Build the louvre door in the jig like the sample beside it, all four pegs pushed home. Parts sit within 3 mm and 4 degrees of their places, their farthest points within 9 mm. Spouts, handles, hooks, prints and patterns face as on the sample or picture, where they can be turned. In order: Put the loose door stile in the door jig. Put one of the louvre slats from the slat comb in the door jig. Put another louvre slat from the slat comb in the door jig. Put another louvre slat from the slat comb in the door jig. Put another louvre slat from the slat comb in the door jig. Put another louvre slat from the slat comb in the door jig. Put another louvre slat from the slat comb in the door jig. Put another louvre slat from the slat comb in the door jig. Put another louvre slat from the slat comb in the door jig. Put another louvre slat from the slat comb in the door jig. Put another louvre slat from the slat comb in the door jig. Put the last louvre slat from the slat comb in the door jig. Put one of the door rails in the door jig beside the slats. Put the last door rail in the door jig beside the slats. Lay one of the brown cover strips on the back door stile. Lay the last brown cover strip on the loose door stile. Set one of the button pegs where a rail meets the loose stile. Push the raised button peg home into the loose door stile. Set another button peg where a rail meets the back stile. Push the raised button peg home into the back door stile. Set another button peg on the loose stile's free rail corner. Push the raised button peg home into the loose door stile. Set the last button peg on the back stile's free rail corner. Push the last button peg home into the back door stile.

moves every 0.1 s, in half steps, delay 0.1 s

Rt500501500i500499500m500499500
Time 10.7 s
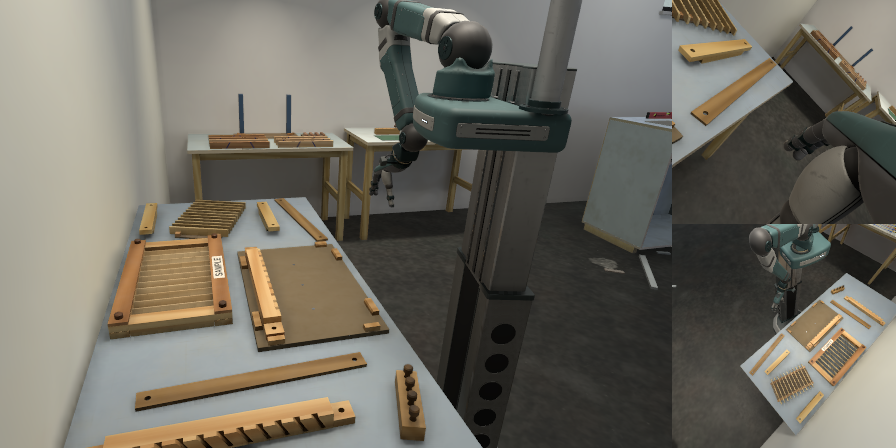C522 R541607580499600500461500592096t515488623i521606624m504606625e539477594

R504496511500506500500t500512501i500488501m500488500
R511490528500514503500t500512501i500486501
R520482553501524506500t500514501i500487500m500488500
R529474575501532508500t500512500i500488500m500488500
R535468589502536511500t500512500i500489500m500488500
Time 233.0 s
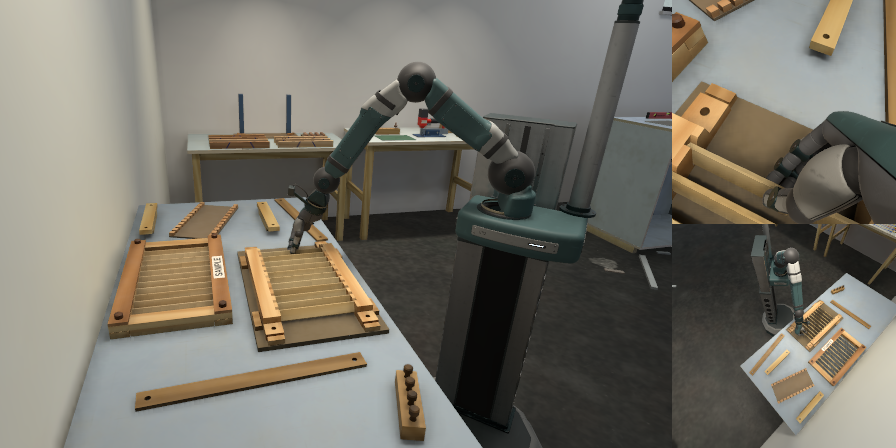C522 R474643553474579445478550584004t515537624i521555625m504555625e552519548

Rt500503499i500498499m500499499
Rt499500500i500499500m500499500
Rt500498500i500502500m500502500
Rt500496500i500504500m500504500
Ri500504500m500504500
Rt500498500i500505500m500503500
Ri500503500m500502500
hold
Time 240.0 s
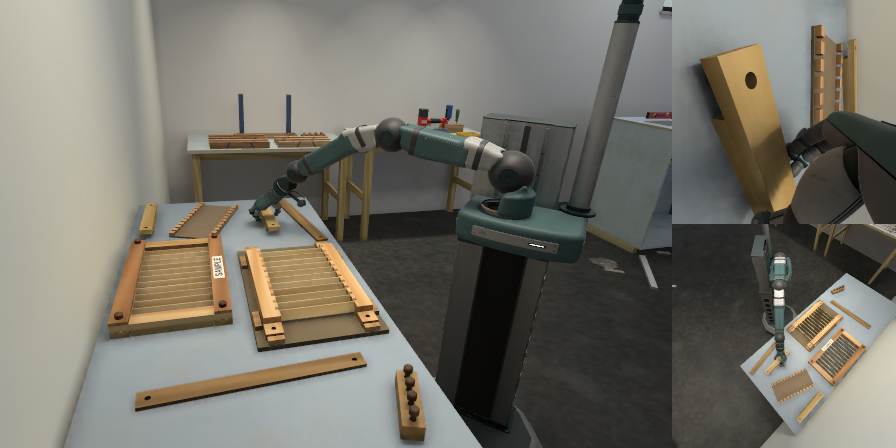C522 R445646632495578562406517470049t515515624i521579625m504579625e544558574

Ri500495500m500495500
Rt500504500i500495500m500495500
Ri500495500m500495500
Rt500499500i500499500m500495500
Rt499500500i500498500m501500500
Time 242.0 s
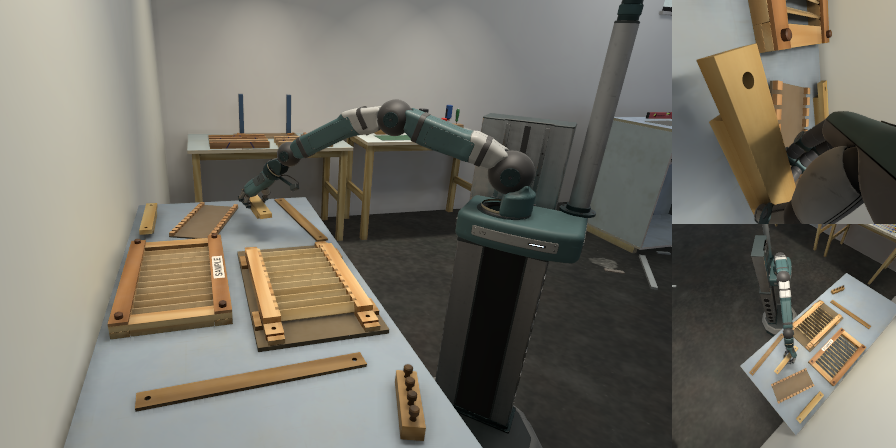C522 R435628609487578561410517459033t515522624i521571626m504570625e542544562

R457500397500484500500
R457500395500484500500
R457500395498484499500
R459500396500484500500
R457500397500484500500
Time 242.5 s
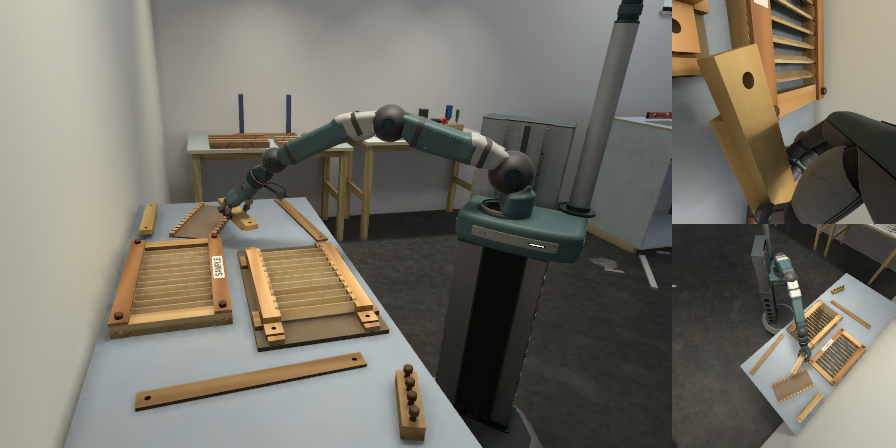C522 R423628580478578558418518445033t515522624i521571626m504570625e538548551

R461500403500486500500
R465498413500488500500
R476498436499492502500
R484500458500494500500
R493500480
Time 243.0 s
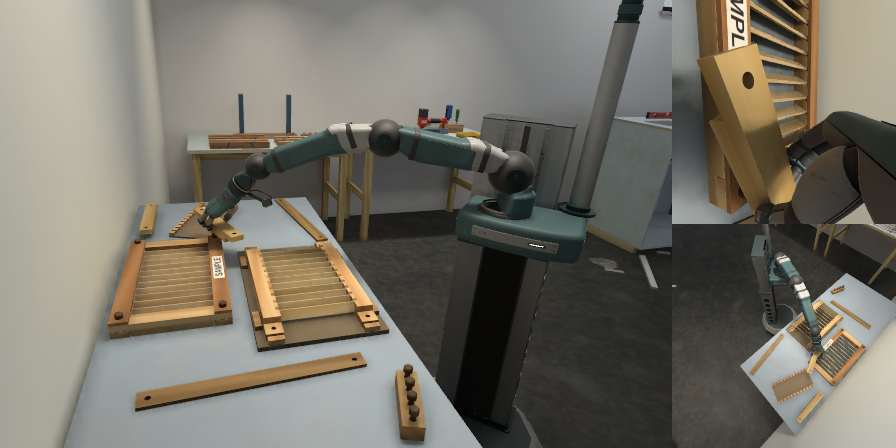C522 R416628562473578556423517438033t515522624i521571626m504570625e535556544

hold
R500498497
hold
hold
hold
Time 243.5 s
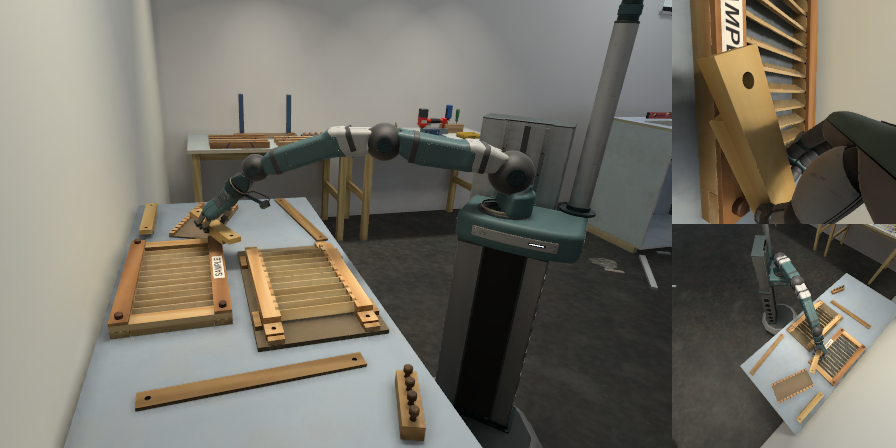C522 R415628561472578556424518437033t515522624i521571626m504570625e534557543

B500500503
B500500513
B500500528
R500498497 B500500544
R501498496 B500500557
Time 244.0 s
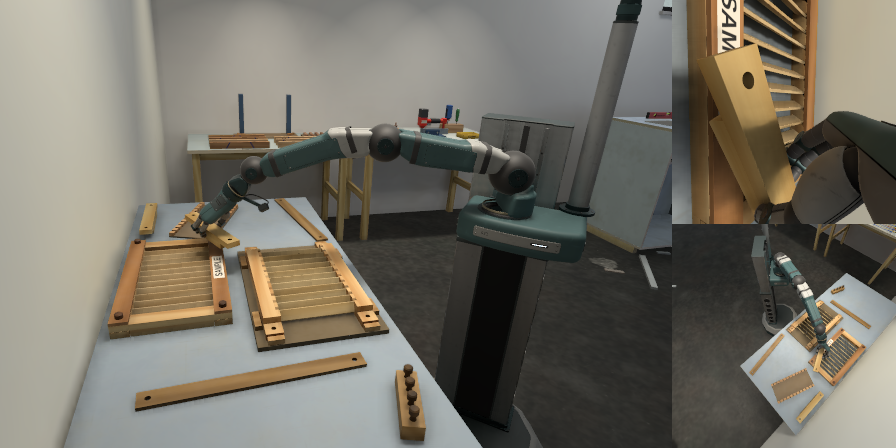C522 R415628546469578554428518432033t515522624i521571626m504570625e535557537

B500500567
R501498498 B500500573
B500500577
B500500578
B500500575
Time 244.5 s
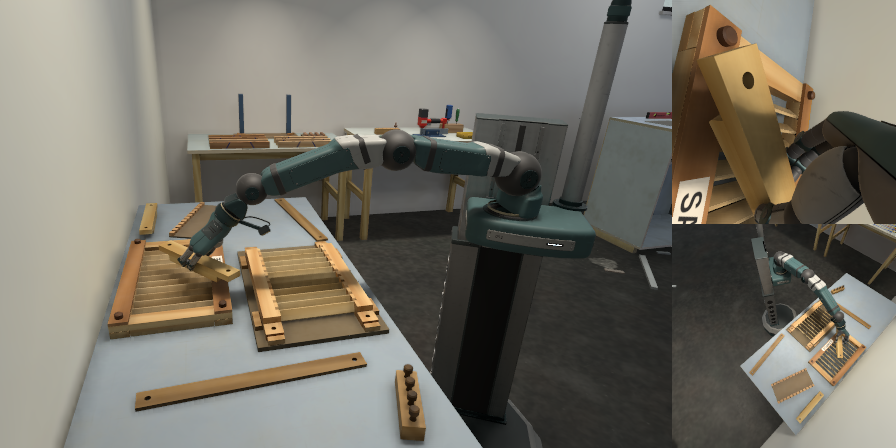C522 R424628486455578542451518415033t515522624i521571626m504570625e541557514

B500500569
B500500560
B500500549
R500500500 B500500535
R499500502 B500500520
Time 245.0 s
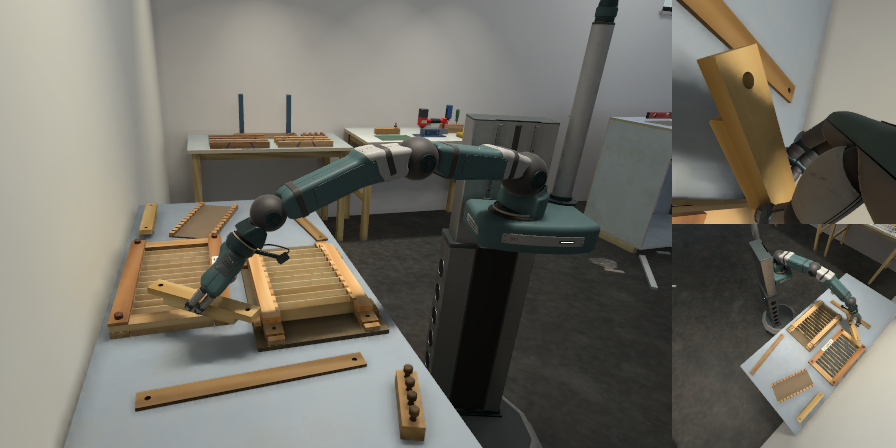C522 R438628453448578534466518408033t515522624i521571626m504570625e549557498

B499500508
R499498502 B493500506
B484500511
R500498503 B474500519
B465499527
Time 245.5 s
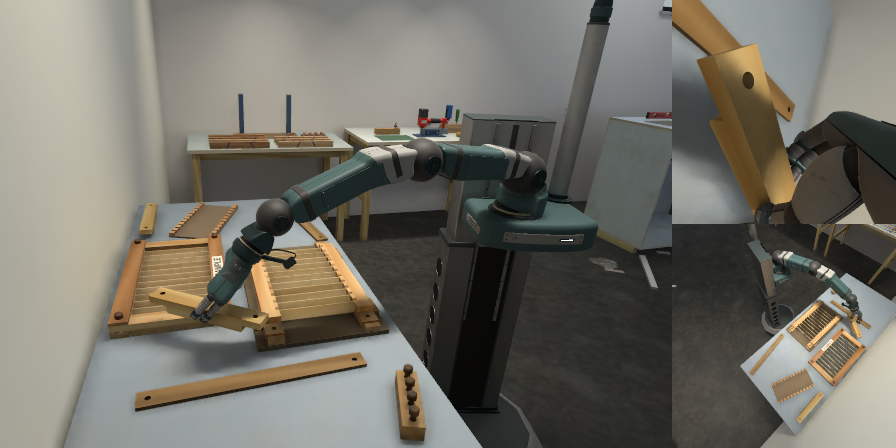C522 R442628451446578532470518406033t515522624i521571626m504570625e551557500

R503498500 B457499534
B449498539
B443498543
B437497548
R500500500 B432497551
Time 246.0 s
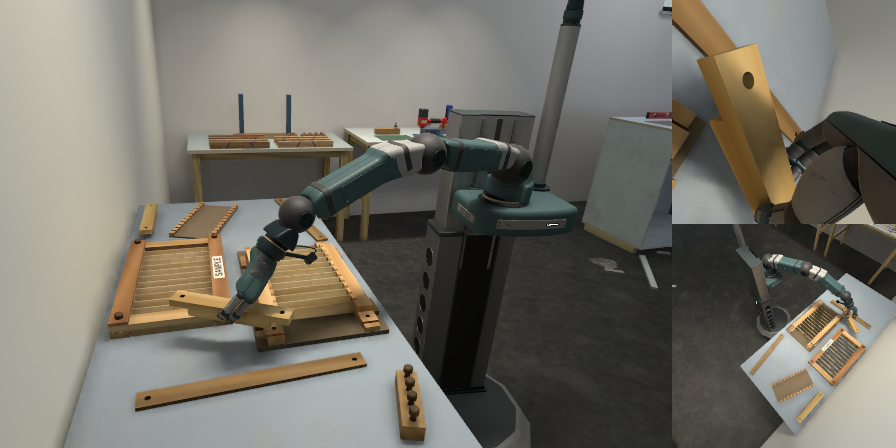C522 R455628452443578524483518403033t515522624i521571626m504570625e557557517

B428496554
B427496556
R501498498 B426496557
B426496555
B428496554
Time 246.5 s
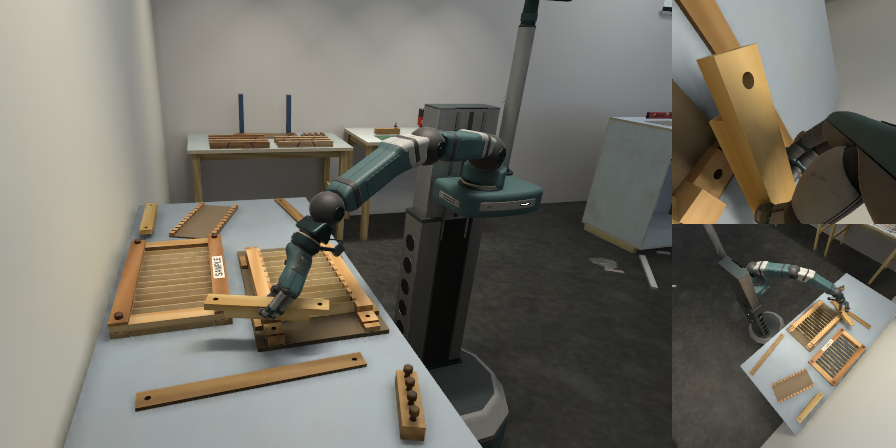C522 R474628457439578512503518402033t515522624i521571626m504570625e560557541

B430496553
B434497550
R500500500 B439497545
B446498541
B452498536
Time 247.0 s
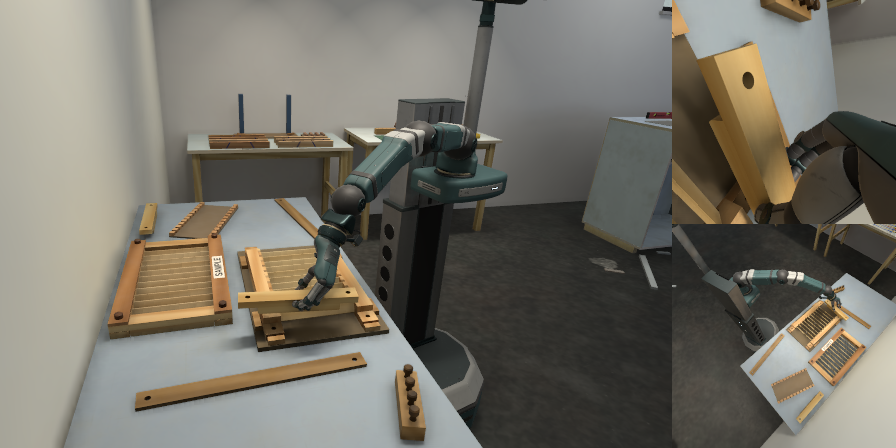C522 R489628464438578501520517404033t515522624i521571626m504570625e560557562

B460498530
R500500500 B468499524
B477499516
R497500500 B487499509
hold
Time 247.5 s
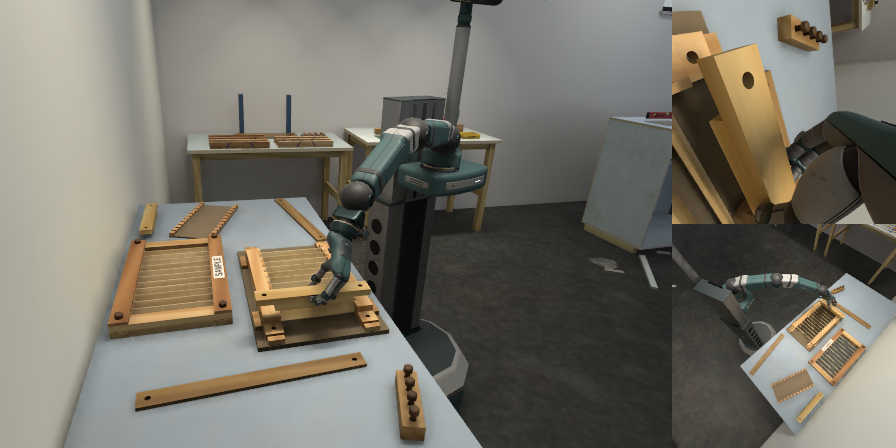C522 R494628470438578496528517406033t515522624i521571626m504570625e557557572

hold
hold
hold
hold
hold
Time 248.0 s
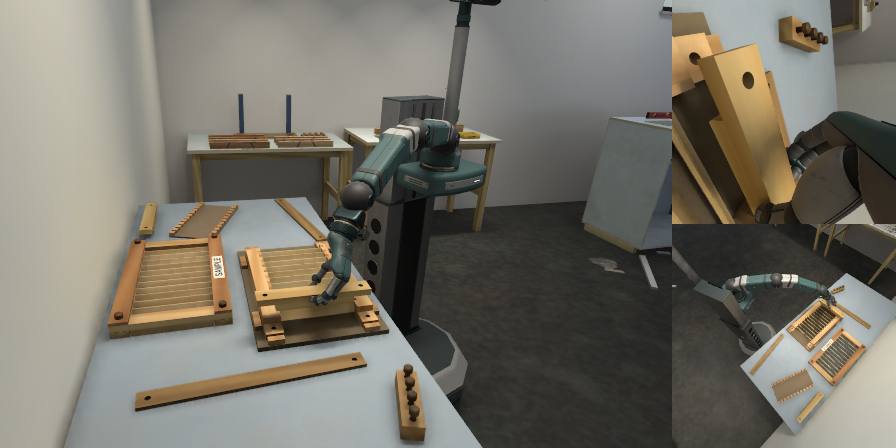C522 R495628469438578496528518406033t515522624i521571626m504570625e558557572

hold
hold
R507510498498500499500 B500500500
R513522492
R518534489497500498500
R521536486497502498500
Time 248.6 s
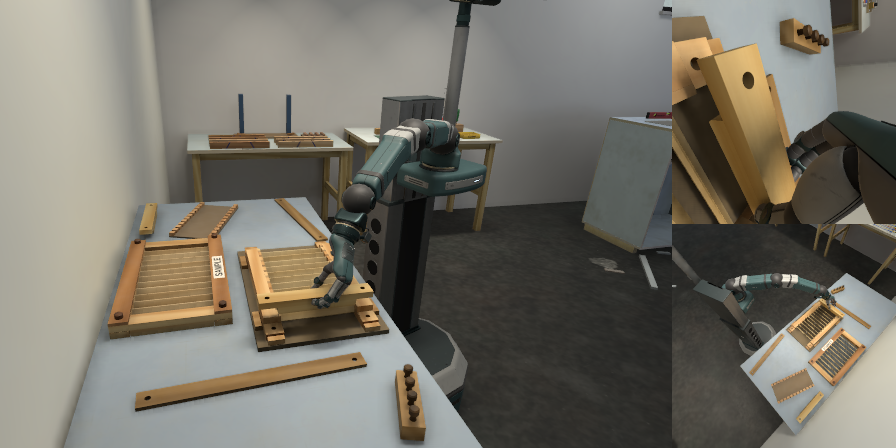C522 R497631468438579496528517405033t515522624i521571626m504570625e558559571

R518530489497502498500
R513520492
R507512498498500499500
hold
hold
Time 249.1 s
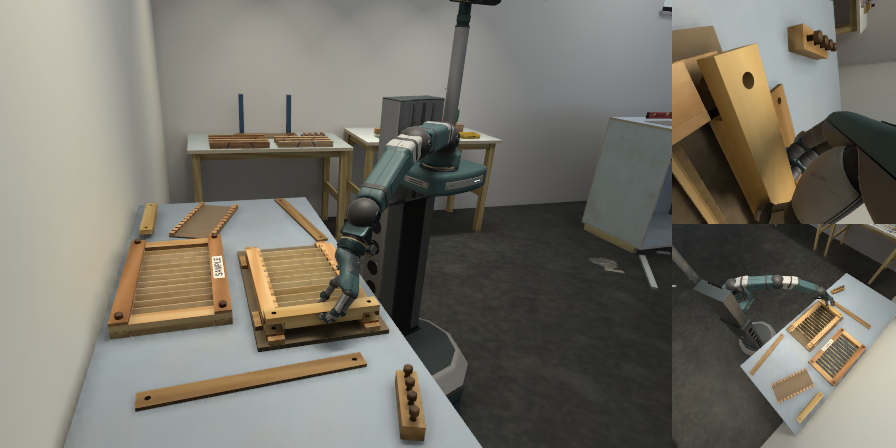C522 R500637466440580495527514405033t515522624i521571626m504570625e559563570

hold
R500506500
R500516500
R500522500
R500522500
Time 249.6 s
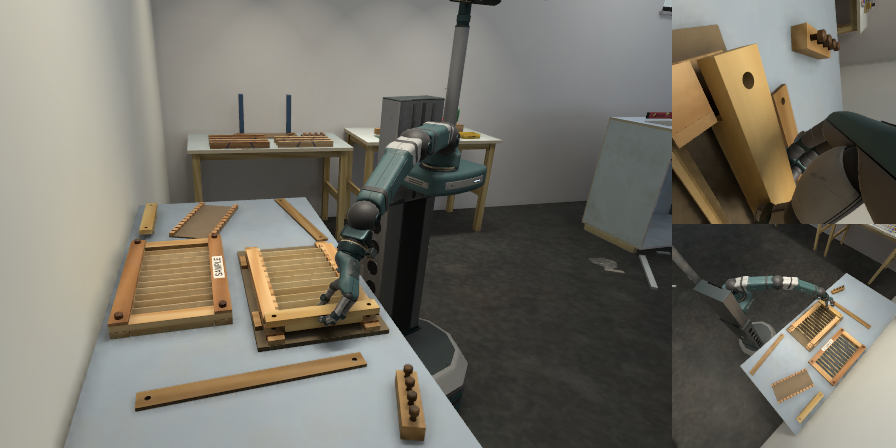C522 R500640466440580495527514405033t515522624i521571626m504570625e559565570

R500516503500500500500
R499512504t503527492m500492498
R499506504
hold
hold
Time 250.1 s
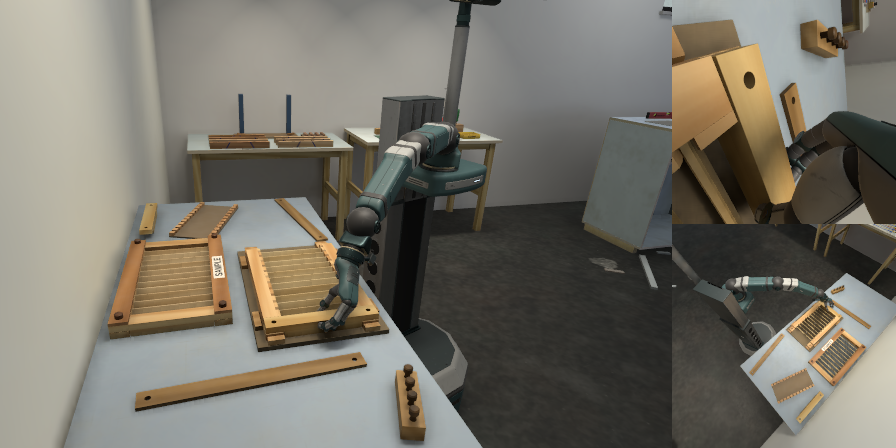C522 R500643466440580495527514405033t515522624i521571626m503570625e559566570

hold
R500500500t501514497i500490498m500496499
Rt499500500i500499500m500499500
Rt500498500i500502500m500502500
Rt500496500i500504500m500504500
Rt500496500i500505500m500506500
Rt500497500
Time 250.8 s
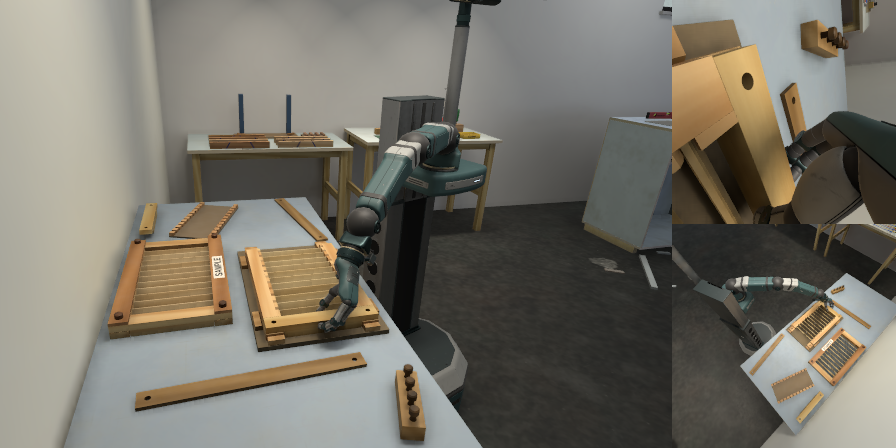C522 R500643466440580495527514405040t515519624i521574626m503573625e559566570

Rt500499500
Rm501500500
R500492500
R500478500
R503458500
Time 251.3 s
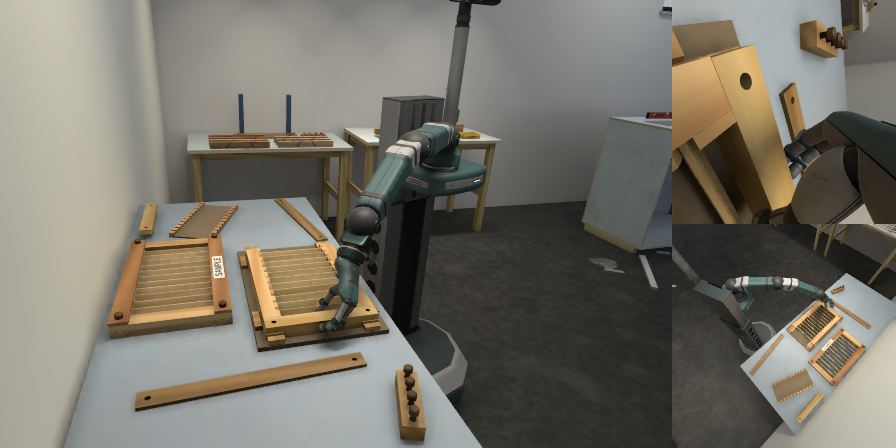C522 R500641466440580495527514405045t515517624i521577626m504576625e559565570

R503438500
R518440496494504495500i500499500
R538456489483512490500
R558476484476516485500
R563490483475516483500
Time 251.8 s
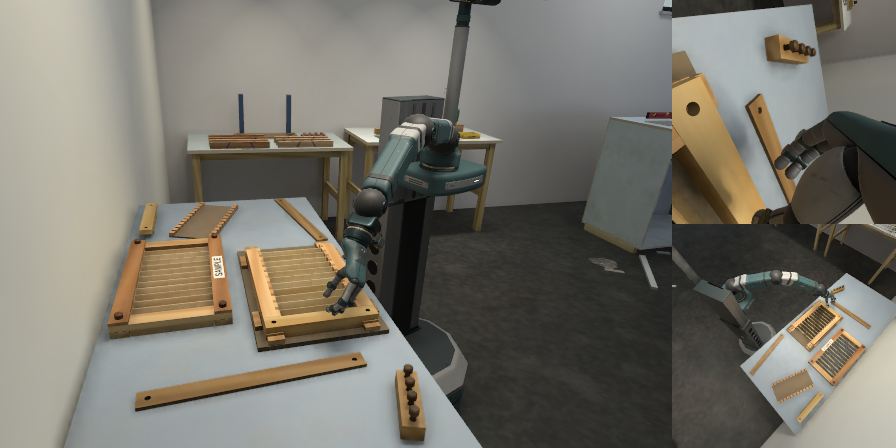C522 R509629464445583490520501402044t515517624i521576626m504576625e562551571

R563498483475516483500
R563500483475514481500
R555500484478512483500
R542500487482508487500
R526502492489506492500
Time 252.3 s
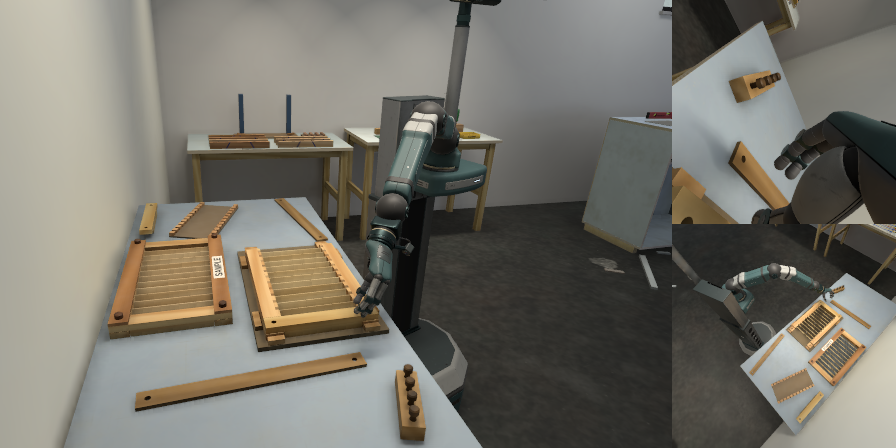C522 R521629460455587479509481402044t515517624i521576626m504576625e568544571

hold
R503498500
hold
hold
B500500497
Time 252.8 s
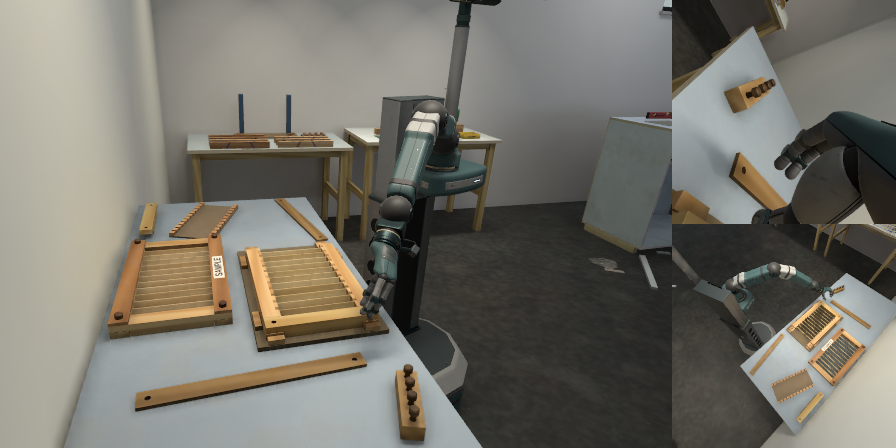C522 R523629459456587478508479403044t515517624i521576626m504576625e568544570

B500500489
B500500476
R497500500 B500500462
B500500450
B500500441
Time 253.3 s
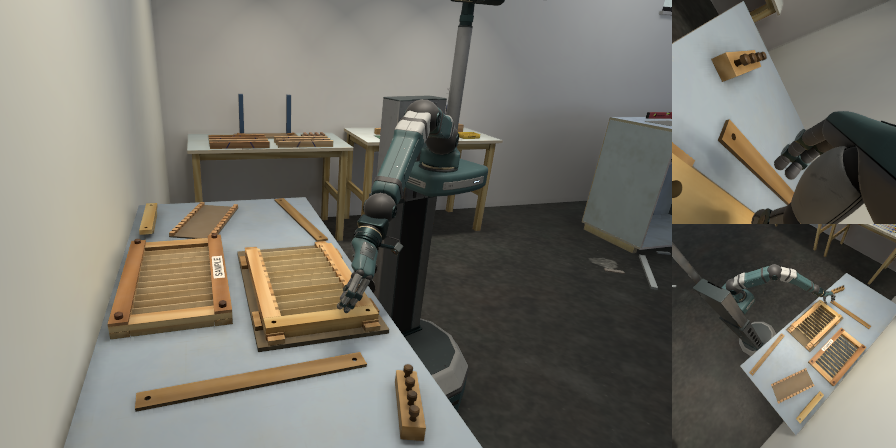C522 R499629469454587483496479402044t515517624i521576626m504576625e560544573

R499500502 B500500433
B500500426
B500500420
B500500418
B500500418
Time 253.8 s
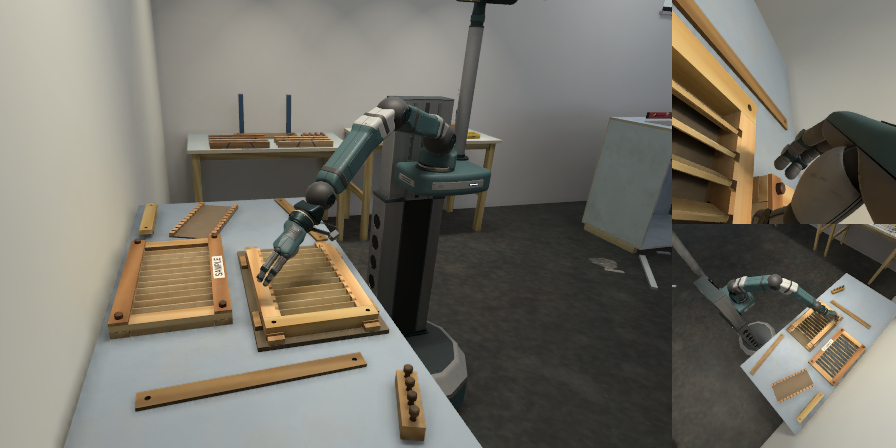C522 R456629496451587495472479406044t515517624i521576626m504576625e539544584

B500500420
B499500424
B499500431
B500500439
B500500449
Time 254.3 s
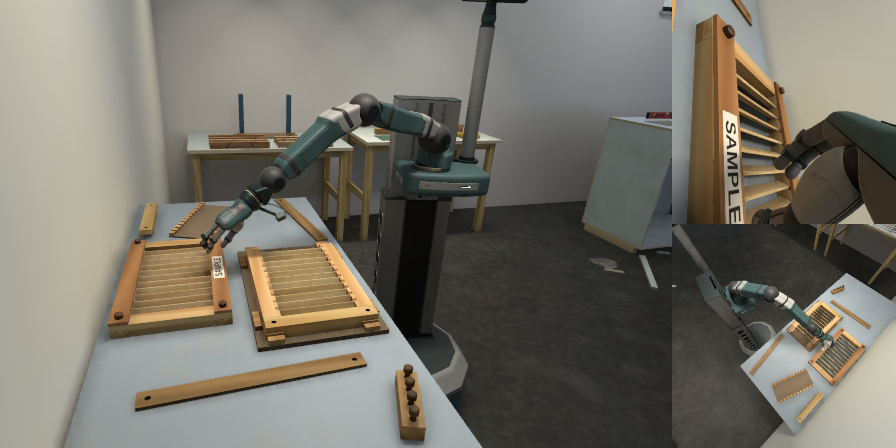C522 R419629536452587508449479416044t515517624i521576626m504576625e521544599

R501500498 B500500461
B500500473
R501498498 B500500485
R502500497 B503500492
B510500488
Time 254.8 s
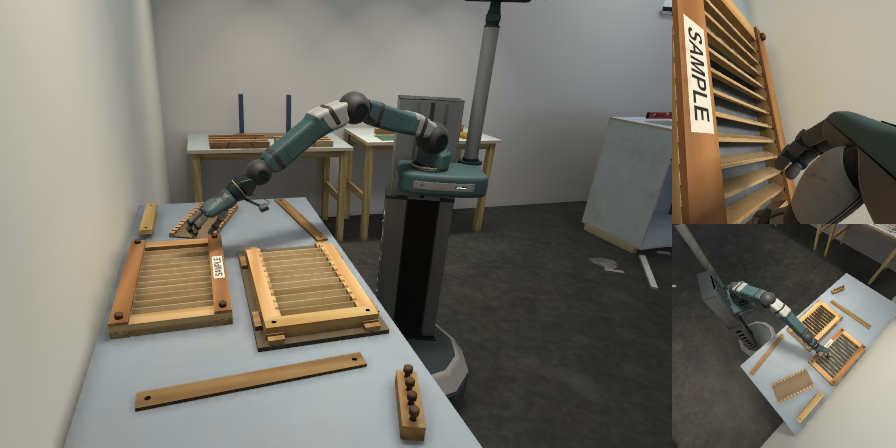C522 R409629551452587512442479422044t515517624i521576626m504576625e516544605

B521499475
R498502499 B533499460
R497502500 B543498450
B551497440
R497500500 B557496431
